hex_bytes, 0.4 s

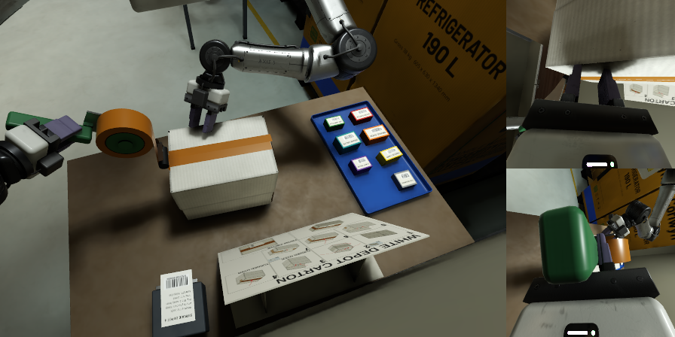R -355 449 334, 35 37 86, 56 -82 13, 22. L -123 583 458, -26 79 -56, 90 -1 -43, 30. Base. Camera 808, 2 87 49, 100 -2 0

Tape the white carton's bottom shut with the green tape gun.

78F76786280480680AFED800800800800800800AF3800800800
